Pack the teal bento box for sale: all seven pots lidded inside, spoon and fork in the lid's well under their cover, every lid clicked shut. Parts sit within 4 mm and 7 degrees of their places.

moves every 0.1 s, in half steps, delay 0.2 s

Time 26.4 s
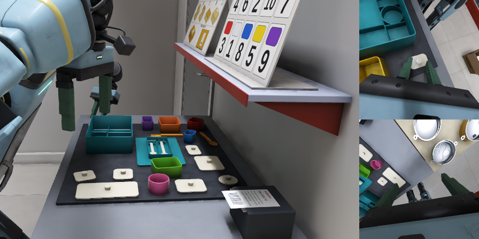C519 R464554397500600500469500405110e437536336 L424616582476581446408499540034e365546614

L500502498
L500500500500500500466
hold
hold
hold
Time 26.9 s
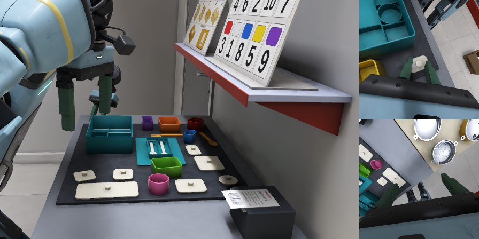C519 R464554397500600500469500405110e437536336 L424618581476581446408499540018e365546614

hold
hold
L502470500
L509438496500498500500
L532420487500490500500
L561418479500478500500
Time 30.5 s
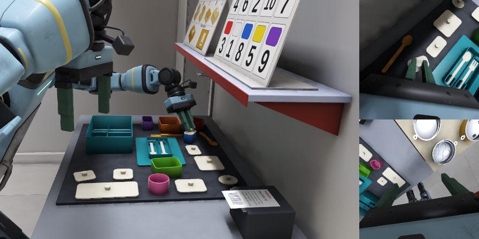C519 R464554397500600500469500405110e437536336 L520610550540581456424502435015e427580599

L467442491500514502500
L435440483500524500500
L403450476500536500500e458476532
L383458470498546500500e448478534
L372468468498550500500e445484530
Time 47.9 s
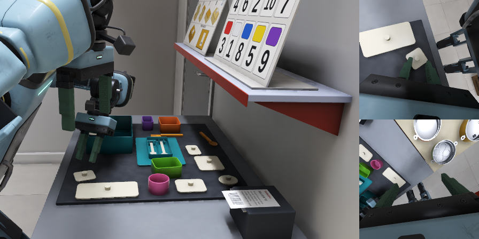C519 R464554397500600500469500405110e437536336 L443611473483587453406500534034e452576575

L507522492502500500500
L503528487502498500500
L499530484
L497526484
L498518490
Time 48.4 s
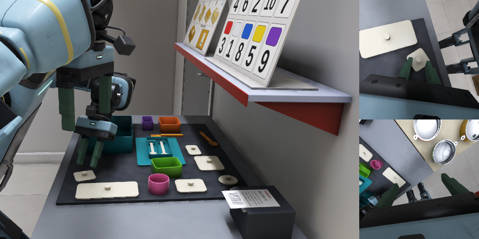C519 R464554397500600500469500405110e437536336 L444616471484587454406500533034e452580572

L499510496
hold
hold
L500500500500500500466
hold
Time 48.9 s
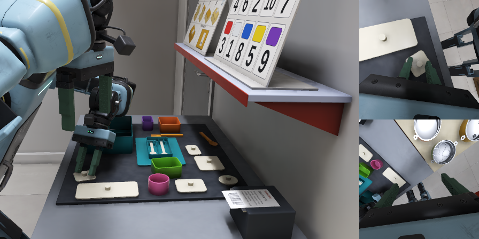C519 R464554397500600500469500405110e437536336 L443619469484587454406500533034e452582571

hold
hold
hold
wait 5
L500488502
L500474510
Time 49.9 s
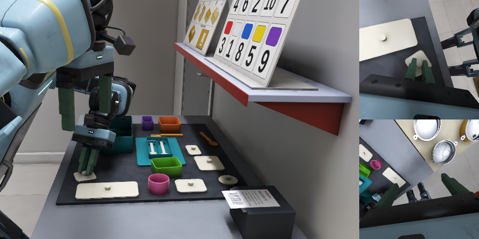C519 R464554397500600500469500405110e437536336 L443619469484587454406500533015e452581571

L503464532500504500500
L505460560500506500500
L506456593500508500500
L509454615500508500500e431458597
L510456623500510500500e417458598
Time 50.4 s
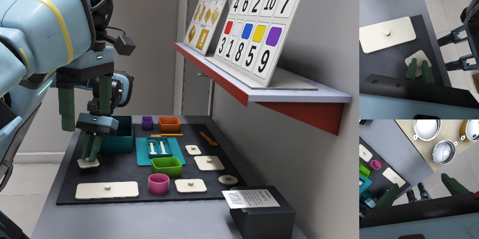C519 R464554397500600500469500405110e437536336 L444611479483587454407500536015e450577578

L509460625500510500500e407466588
L509466625502510500500e404472576
L511474627502510500500e401474564
L511482627500510502500e401478554
L511490627500510502500e407480543
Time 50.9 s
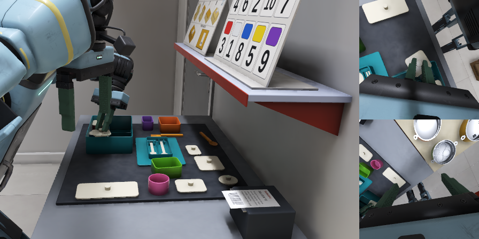C519 R464554397500600500469500405110e437536336 L447599516479587455410501544015e421566606

L511496627502512500500
L511498627502512500500
L511504627500510500500
L514508628500510500500
L513512626502510502500
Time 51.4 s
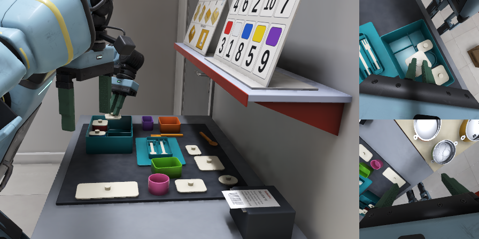C519 R464554397500600500469500405110e437536336 L450597551474586457415501553015e399562615

L510516621502510502500
L509518596502508500500
L507520570
L505522540502502500500
L501522514
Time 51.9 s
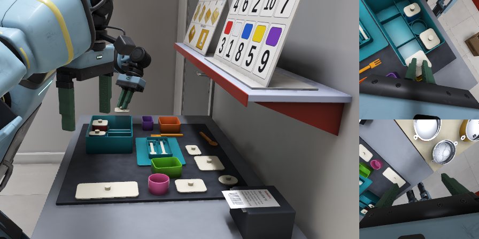C519 R464554397500600500469500405110e437536336 L452601579471586459419501559015e393561616

L500514502
hold
hold
L499516506
L498530511500502500500
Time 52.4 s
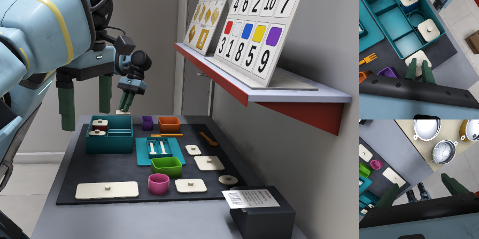C519 R464554397500600500469500405110e437536336 L452604581471587459419501559015e392561616

L499530506
L500524502
L500528500e500498500
L500532500
L500528500
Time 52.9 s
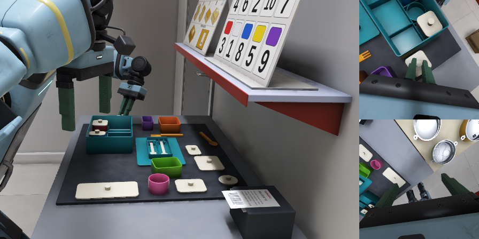C519 R464554397500600500469500405110e437536336 L452610582470586460420500560015e392563616

hold
hold
L498490500
L498452500
L494412499
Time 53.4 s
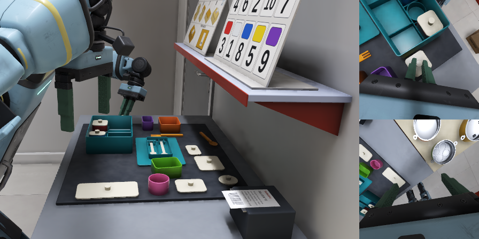C519 R464554397500600500469500405110e436536336 L452610582470586459420500560015e392562616

L482398494
L460414478
L442440457
L438462423
L448476395
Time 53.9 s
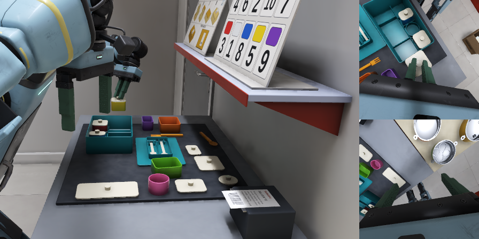C519 R464554397500600500469500405110e437535336 L444588577471587460420501560015e387557616

L467490378
L485502374e553506497
L497510372e578508491
L503516372
L508520377
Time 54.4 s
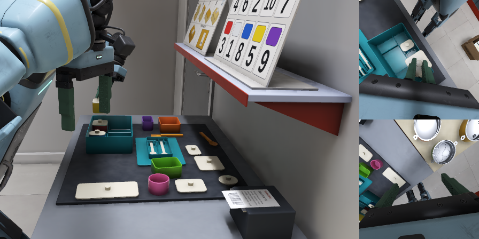C519 R464554397500600500469500405110e436535336 L436585549471587461420500560015e390557616

L510520387496500499500
L510518416
L507516447498500500500
L503510475
hold
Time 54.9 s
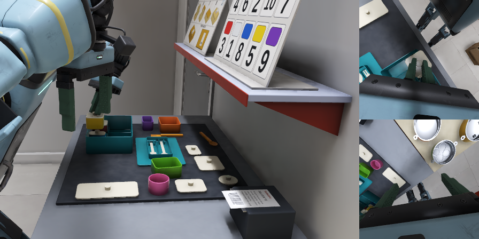C519 R464554397500600500469500405110e437535336 L438591521471587460420501560015e416562609

hold
hold
L508506500e502496500
L515516501498502500500
L510526500
L502536498
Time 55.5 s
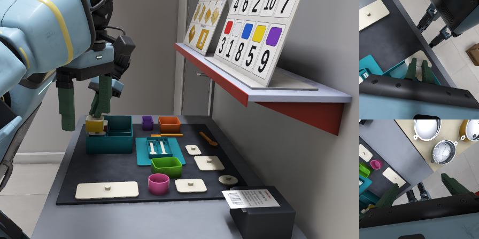C519 R464554397500600500469500405110e437536336 L440592520471587460420501560015e420563608

L497544497
L497550497
L500546498
L500538500
L500528500
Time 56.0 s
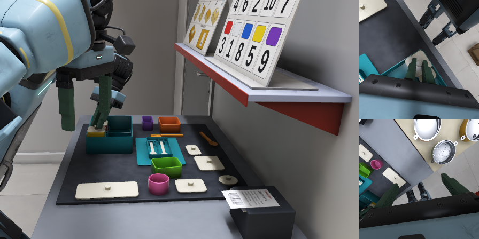C519 R464554397500600500469500405110e437536336 L440604519470586459421501561015e418569607

L500518500
L500508500
hold
L500500500
hold
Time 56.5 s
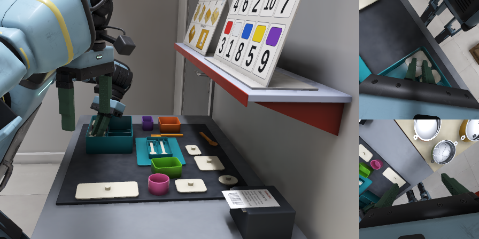C519 R464554397500600500469500405110e437536336 L440609519470586459421502561015e417571607

L500500500500500500515
hold
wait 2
L500496500
L502476500
L510454498500496500500e510476500
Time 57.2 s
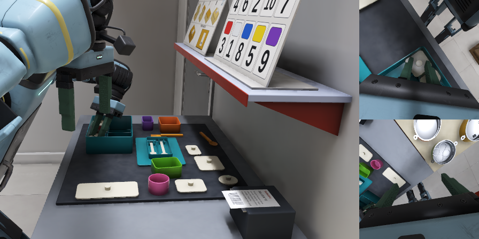C519 R464554397500600500469500405110e437536336 L440609519470586459421502561030e417571607

L532454495500488500500
L557466490500480500504
L589480485500472500500
L612492480500464500500
L622500477500458500500e549498469
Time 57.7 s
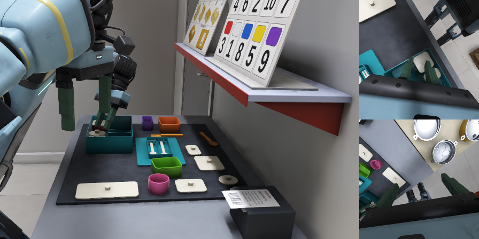C519 R464554397500600500469500405110e437536336 L449600517475587456414502552034e424567605

L624506479500458500500e548498467
L627514481500458500500e549504463
L627520481500456500500e548506459
L629522480500456500500e547506455
L627524481500458500500e549506451
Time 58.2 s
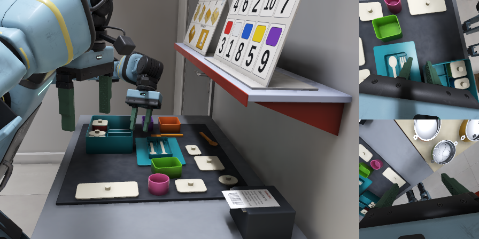C519 R464554397500600500469500405110e437535336 L483601511493587450401500515034e438568594

L627526481500458500500e548506447
L625524481500456498500e547504443
L619522482500458498500e544502439
L608522487500464500500e540500438
L578520491500474500500
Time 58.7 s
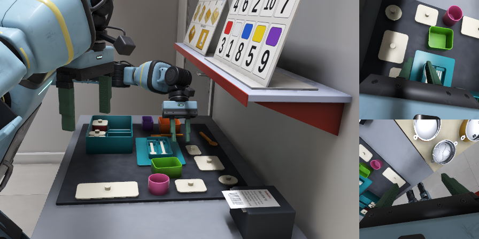C519 R464554397500600500469500405110e437536336 L514607507510586451402500479034e449569582

L548514494500482498500
L522508497
hold
hold
hold
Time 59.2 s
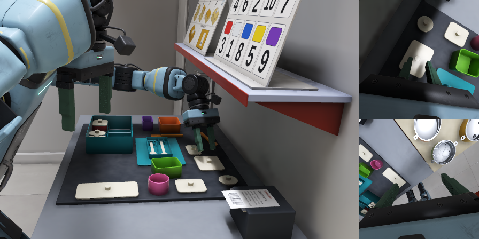C519 R464554397500600500469500405110e437535336 L532611504520586454409499459034e456569571

L504510499502500500500
L507520496504500499500
L510528490504500499500
L510530488
L506526489
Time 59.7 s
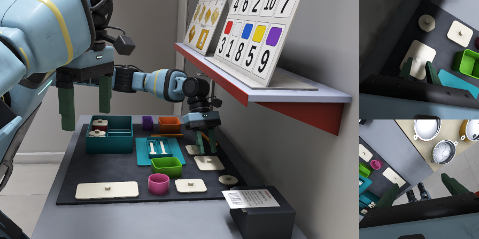C519 R464554397500600500469500405110e436535336 L533615503521587456409501459034e457570569

L504518491
hold
L500504500
L500502500500500502466
L500500500
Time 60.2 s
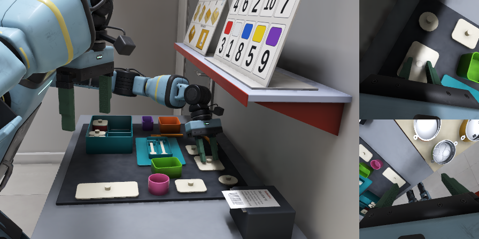C519 R464554397500600500469500405110e436535336 L534619501521587456409501459034e457572566

hold
hold
hold
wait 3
L498484502
L496468509
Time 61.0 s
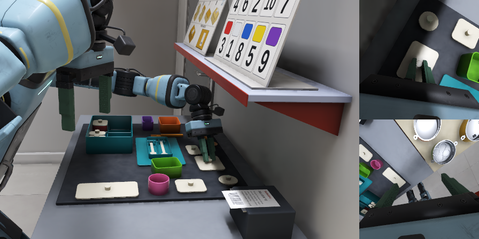C519 R464554397500600500469500405110e436535336 L534619501520588456409500459015e457572566

L489462527
L478468550e478482550
L468474579e464486569
L458480599e448494581
L454486606498502500500e440498581
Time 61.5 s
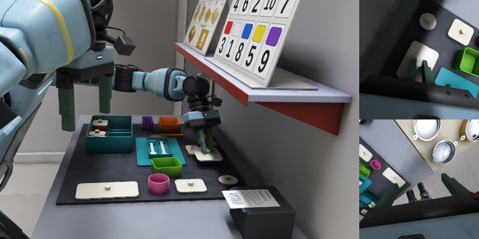C519 R464554397500600500469500405110e437536336 L531611509521587456409501459015e453568576

L454494608e437500575
L454496610e433498570
L452494609500500500500e430496564
L452490609e430494556
L454490608e436494547
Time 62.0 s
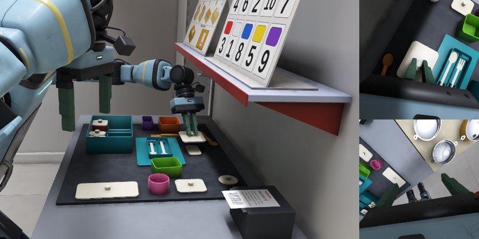C519 R464554397500600500469500405110e437536336 L518608539520587455409500459015e435567597

L454490610500502500500e436490543
L454492608e439488538
L459488601
L462490590
L471492566
